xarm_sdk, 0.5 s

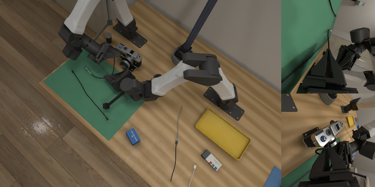R 235 -212 93, -29 79 -54, 17 60 79, 6. L 349 -194 43, -16 -95 -28, 6 -29 95, 3. Camera 612 180 911, -33 -21 -92, -65 76 5
right.set_servo_cartesian([235.3, -212.0, 92.7, 124.5, -17.5, -171.8])
right.set_gripper_position(67)
left.set_servo_cartesian([349.5, -193.6, 43.1, 106.3, 5.9, -8.1])
left.set_gripper_position(36)

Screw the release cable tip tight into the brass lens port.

right.set_servo_cartesian([235.6, -212.5, 90.7, 127.4, -38.9, -189.0])
right.set_gripper_position(237)
left.set_servo_cartesian([349.6, -193.6, 43.1, 106.3, 5.9, -8.1])
left.set_gripper_position(0)
